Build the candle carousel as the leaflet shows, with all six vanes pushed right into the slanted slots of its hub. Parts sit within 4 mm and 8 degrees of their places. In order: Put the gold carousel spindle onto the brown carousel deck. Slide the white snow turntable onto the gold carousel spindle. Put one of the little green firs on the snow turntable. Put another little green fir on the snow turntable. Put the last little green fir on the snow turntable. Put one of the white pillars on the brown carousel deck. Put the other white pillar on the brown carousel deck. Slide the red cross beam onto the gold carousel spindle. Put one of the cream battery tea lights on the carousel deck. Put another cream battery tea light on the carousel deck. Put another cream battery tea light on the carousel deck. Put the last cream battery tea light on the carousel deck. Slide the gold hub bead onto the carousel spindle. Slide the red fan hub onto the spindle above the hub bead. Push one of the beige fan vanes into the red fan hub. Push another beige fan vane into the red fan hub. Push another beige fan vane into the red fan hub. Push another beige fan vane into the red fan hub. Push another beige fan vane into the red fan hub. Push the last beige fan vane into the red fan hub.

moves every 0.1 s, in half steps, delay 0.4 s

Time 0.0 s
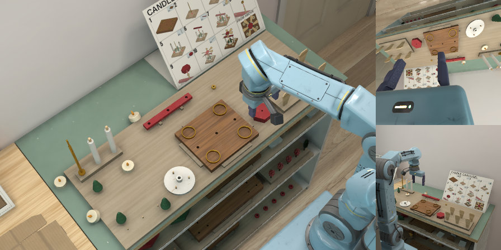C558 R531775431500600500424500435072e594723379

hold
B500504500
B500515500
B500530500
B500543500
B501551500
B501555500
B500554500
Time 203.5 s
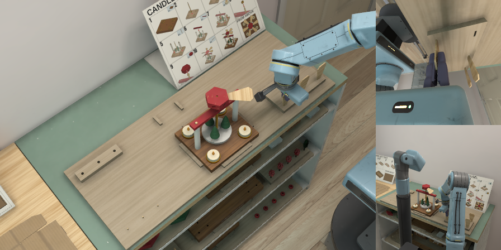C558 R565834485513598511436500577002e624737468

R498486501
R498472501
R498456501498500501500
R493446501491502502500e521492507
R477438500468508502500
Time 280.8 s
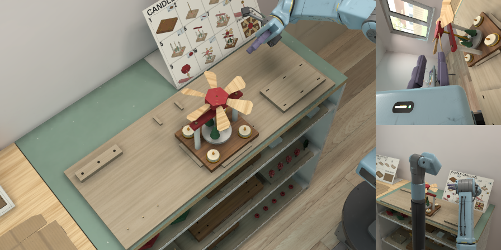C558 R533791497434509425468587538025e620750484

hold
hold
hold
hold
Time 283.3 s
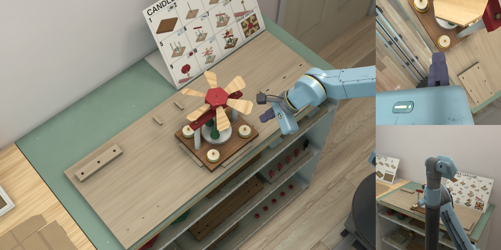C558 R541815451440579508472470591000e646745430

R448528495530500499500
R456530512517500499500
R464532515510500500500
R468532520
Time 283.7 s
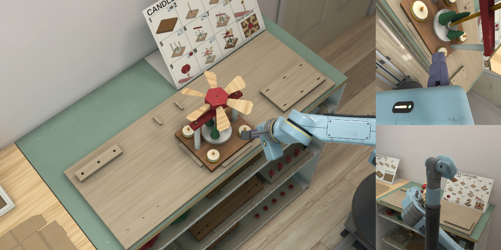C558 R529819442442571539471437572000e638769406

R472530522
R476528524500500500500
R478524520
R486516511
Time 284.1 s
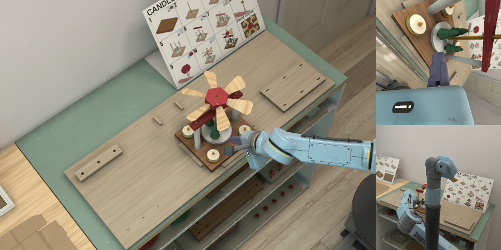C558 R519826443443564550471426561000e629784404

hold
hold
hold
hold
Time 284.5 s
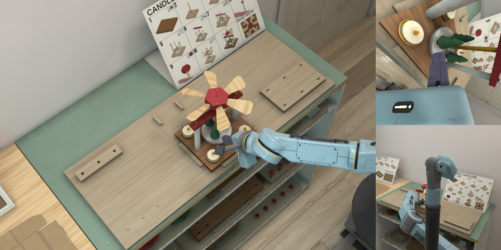C558 R513832448443564551471426560000e622789407

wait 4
R498506507
R494514512
R493514513
R495510509
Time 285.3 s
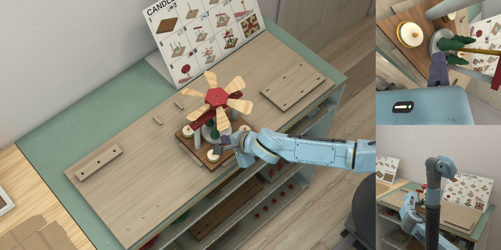C558 R513832448442564551471426561000e622789408

R495504506
R494502502
R494500502
R496500501
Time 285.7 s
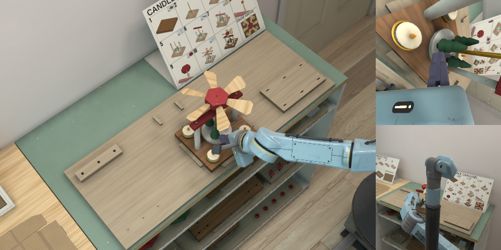C558 R512835450442564551471426561000e621790409

R496500501
R494500499
R496500501
hold
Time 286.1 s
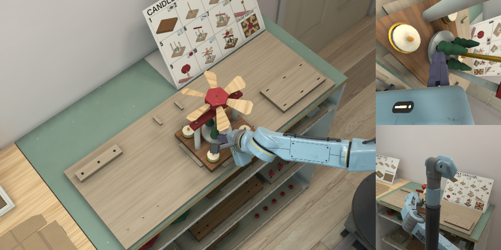C558 R510835451443564551471426561000e620791410

hold
hold
hold
hold
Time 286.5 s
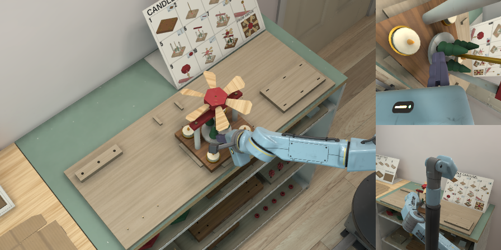C558 R510835451442564551471426561000e619792410

hold
R504498499
R512496496
R520482487
R529468475
R535460467
R537458466503500500500
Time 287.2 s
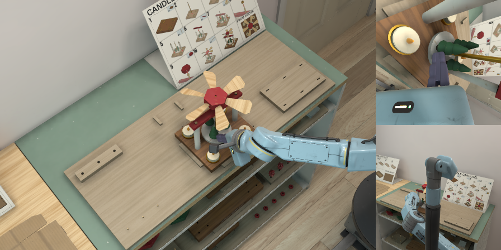C558 R510835451442564551471426561000e619791410

R535450467511500507500
R532446470515500513500
R520466480511502511500e530520461
R505490494e508536474
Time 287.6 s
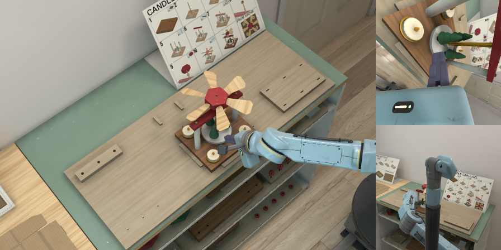C558 R516829446442564551471426561000e625786406

Re495544481
Re498540484
Re495540486
R500502500502498499500e495544486
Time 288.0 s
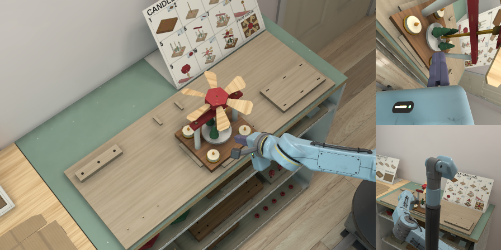C558 R522819440438555556477419554000e634786397

Re496544488
R500502500500500500500e493548491
R500500500e488550494
Re488550497
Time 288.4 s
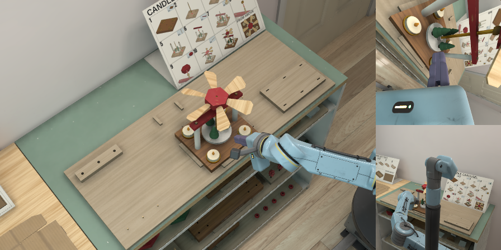C558 R522819440439555556477419554000e633795393

R500502500e489552499
Re488552501
R502494499504500502530e493554501
R510466487519500515500e507556487
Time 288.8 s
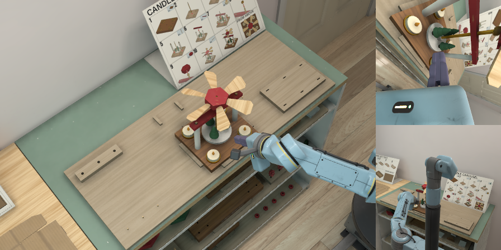C558 R522819440438555556476419554000e632805391

R520442477531500527500e524570476
R522444473531500527500e521576484
R514460482523500520500e509562495
R508478491511500511500e503536500
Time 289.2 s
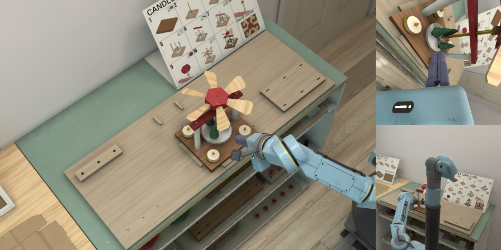C558 R522818440437552558478417552004e629816391

hold
hold
hold
hold
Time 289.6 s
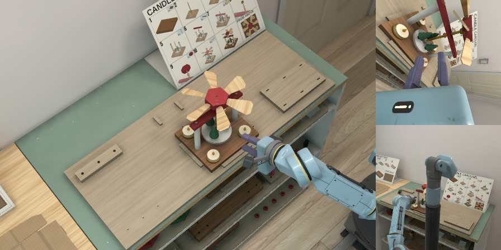C558 R526807435430529565493406534030e633830388

hold
hold
hold
hold
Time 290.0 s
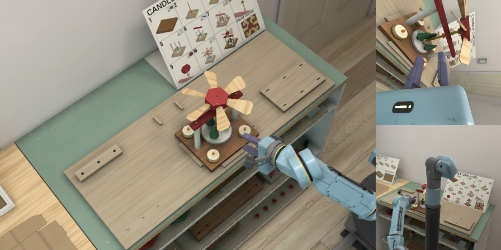C558 R527807435430528566494406534030e633832388

hold
hold
hold
hold
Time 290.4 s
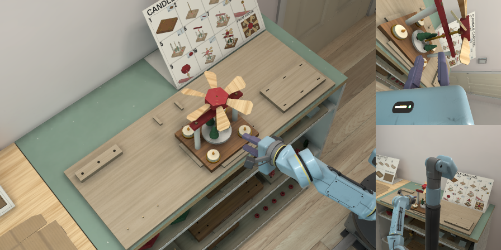C558 R527807435430528566494406533030e633832388

done
